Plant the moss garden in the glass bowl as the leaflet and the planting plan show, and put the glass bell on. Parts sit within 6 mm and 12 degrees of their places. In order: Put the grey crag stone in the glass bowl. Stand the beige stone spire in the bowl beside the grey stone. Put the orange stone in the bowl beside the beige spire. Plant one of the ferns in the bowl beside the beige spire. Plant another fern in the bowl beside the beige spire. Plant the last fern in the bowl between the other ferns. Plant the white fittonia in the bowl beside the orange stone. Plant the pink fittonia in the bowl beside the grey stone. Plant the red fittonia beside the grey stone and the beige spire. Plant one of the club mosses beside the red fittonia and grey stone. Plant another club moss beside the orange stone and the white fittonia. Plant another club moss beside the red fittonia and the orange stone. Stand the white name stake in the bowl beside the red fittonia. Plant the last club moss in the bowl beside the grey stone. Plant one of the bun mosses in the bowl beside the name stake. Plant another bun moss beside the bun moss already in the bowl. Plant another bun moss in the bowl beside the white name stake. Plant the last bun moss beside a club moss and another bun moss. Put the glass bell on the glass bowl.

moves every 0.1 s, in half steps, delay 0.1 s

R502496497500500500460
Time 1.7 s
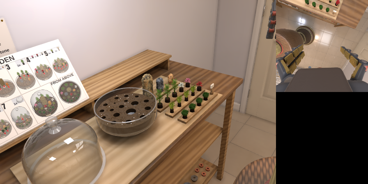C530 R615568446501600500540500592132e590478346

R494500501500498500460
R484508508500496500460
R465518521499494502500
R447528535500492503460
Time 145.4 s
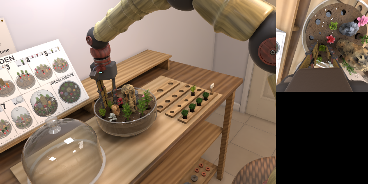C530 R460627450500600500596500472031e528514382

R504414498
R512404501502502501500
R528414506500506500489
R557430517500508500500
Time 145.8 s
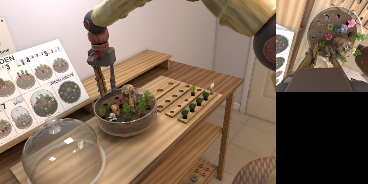C530 R461610450499600500596501471031e533506378

R583450526498510499500
R604470534498512499500
R614484537500514500500
R617498537501514498500
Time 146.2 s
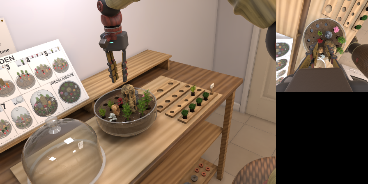C530 R479601457499600500593501464024e545500378

R614504537501512498500
R613514536500512497500
R614518537501512498500
R615522536501512498500
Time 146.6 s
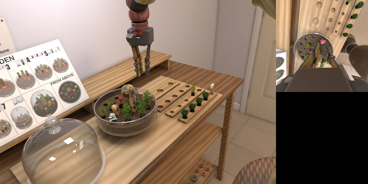C530 R504603465499600500589501455020e555497380

R614522537501512498500
R613526536500512497500
R613530536501512498500
R610534536501512498500
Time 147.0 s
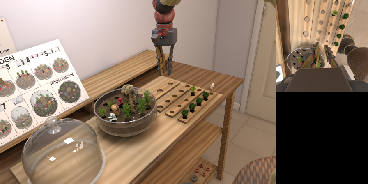C530 R528609473499600499585500447020e564498384

R611534535501512498500
R609536534501510498500
R609538534501510498500
R608542535501512498500
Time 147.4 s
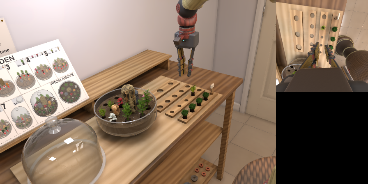C530 R551617481499600500580500441020e572501390

R605546536501512498500
R596546531501512498500
R583544526501510498500
R561536518501508498500
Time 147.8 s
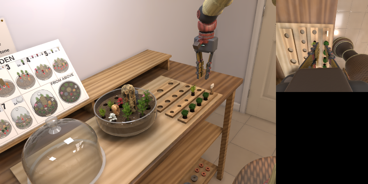C530 R573627489499600499575500434020e580507398

R542528511501506498500
R524520505501504498500
R513516502
R506508499503502500500
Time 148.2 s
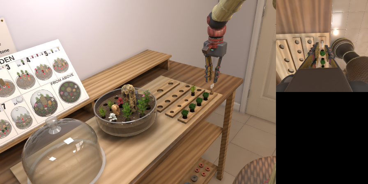C530 R581634492499600499572500431020e583511401

hold
hold
hold
hold
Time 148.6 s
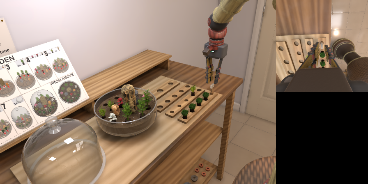C530 R581635492500600500572500430020e583511401

R500506497
R500516497
R500524497
R501524498
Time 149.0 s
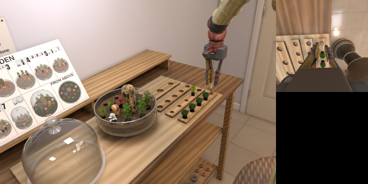C530 R581638492500600500572500430020e583512402

R501520496
R501514496500500500480
R501506496
R501500498
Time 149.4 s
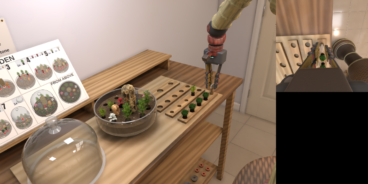C530 R581642492500600500572500430020e583514404

hold
hold
hold
hold
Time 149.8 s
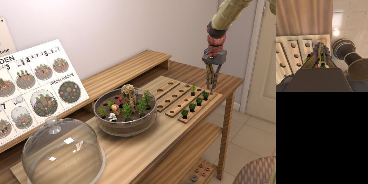C530 R581642492500600500572500430005e583514404

hold
R500494497
R501482496
R500466497500498500500
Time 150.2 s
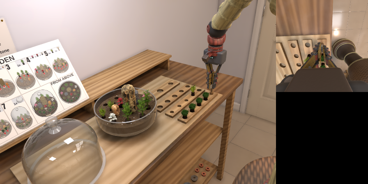C530 R581642492500600500572500430005e583514404

R498446496500492500500
R489434494500484500500
R466428489500462500500
R440430483500442500500
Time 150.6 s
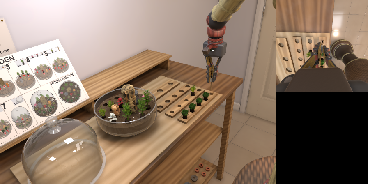C530 R578629491500600500581500441005e581508399

R419436478500430500500
R407444474499428502500
R403450473499426502500
R400454473499426502500
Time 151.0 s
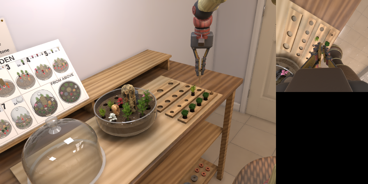C530 R559618486500600500600500490005e574503392

R399456472499428502500
R397460471499428502500
R397464471499426502500
R395466470499426502500
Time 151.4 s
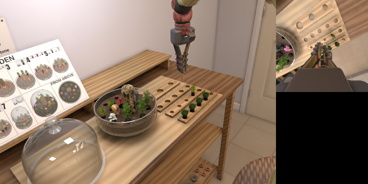C530 R537610481501600500590500543005e565500388

R394468472500428503500
R394472472500428503500
R394476472499426502500
R394478472500426500500
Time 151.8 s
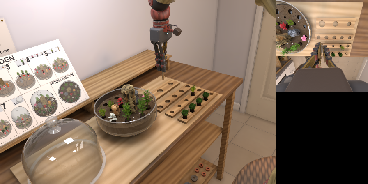C530 R514604475501600500555500583005e556500385

R394482472500426503500
R394486469500426503500
R394492472500424503500
R394496472500422503500
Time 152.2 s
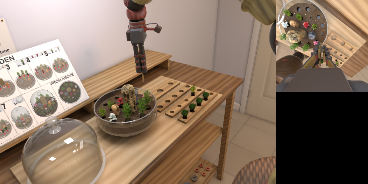C530 R491602470501600500503500600005e546503385

R397508471499422502500
R400518471500424503500
R412532475500428503500
R428540479500436503500
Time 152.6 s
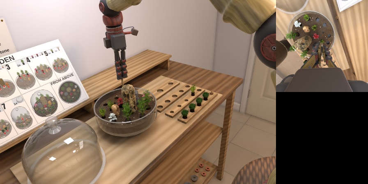C530 R469606465501600500450501586005e534510386

R453544486502454501500
R476540492502472501500
R492530494500484503500
R498520496500490503500
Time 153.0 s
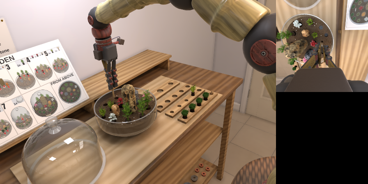C530 R462615463500600500430500571005e529515387

R502508497
hold
hold
R502510497
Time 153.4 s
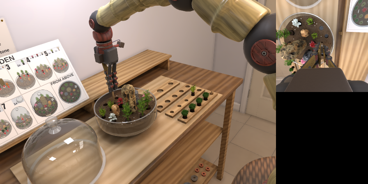C530 R462617463500600500428500570005e529515388

R504522498
R504528498
R501524498
R502520497
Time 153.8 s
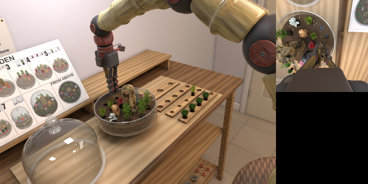C530 R462623463500600500428500570005e529517389

R502516497
R502510497
R500508497500500500510
R500502497500500500507
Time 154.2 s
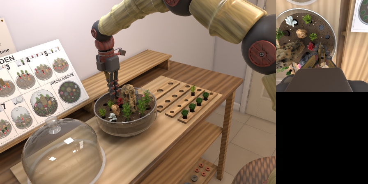C530 R462626463500600500428500570005e528519389

hold
R502496497
hold
hold
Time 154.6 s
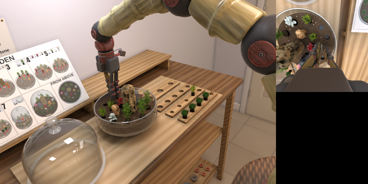C530 R462627463500600500428500570013e528519389

hold
hold
R501482498
R502464497
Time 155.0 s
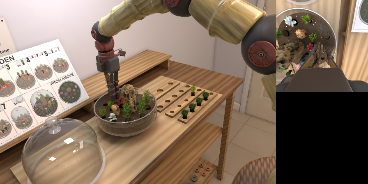C530 R462626463500600500428500570013e528519389

R506442499502498501500
R514432498501496498500
R537436507500492500500
R563452516500488500525
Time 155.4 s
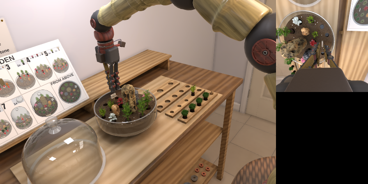C530 R466614464500600500426500568013e532513387

R591470528500484500500
R611484532498482499500
R618498532498482499500
R617506534500482500500
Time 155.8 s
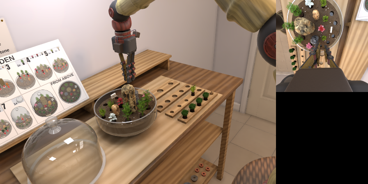C530 R484610470500600500419500559014e540508387

R615514533501482498500
R615520533501482498500
R613524532501482498500
R613524532501482498500
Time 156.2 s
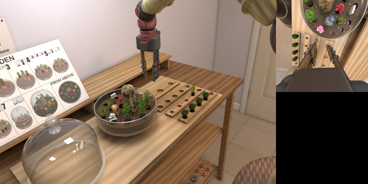C530 R511615479499600500411499546038e554505390

R613526532501484498500
R612530533501484498500
R611534532501484498500
R609536531501482498500
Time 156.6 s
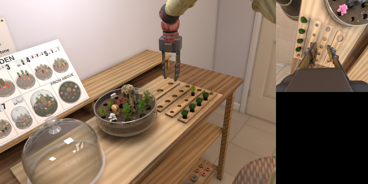C530 R535622486500600500406500535038e563507395

R601536528500484500500
R588534525500486500500
R567528517501488498500
R544522510501490498500
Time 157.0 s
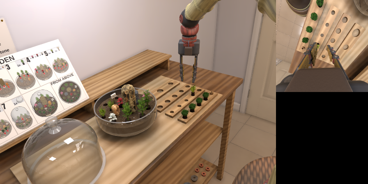C530 R553629491499600499403499526038e570510399

R526514505501494498500
R516512502501496498500
R510506500
hold
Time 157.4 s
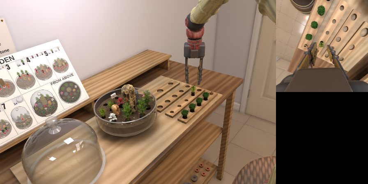C530 R558633493500600500402500521038e572512402

hold
hold
R500510497
R501524498
R501536498
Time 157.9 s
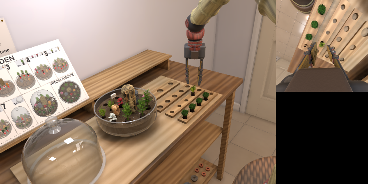C530 R558636493500600500402500521038e572514403

R501534498
R501530496
R501520498502500501481
R501508498
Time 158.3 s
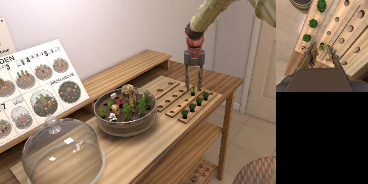C530 R558643493500600500402500521038e572517405

hold
hold
hold
hold
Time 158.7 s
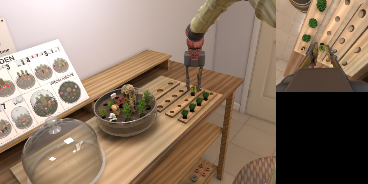C530 R558644493500600500402500521026e572517406

hold
hold
R501494496
R501482496
R500466497500504500500
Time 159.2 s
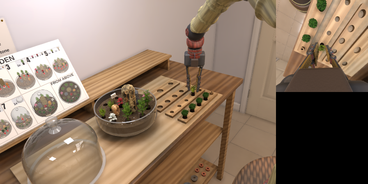C530 R558644493500600500402500521025e572517405

R491444496500520500500
R480432490500542500500
R459430485501566498500
R439438478498584499500
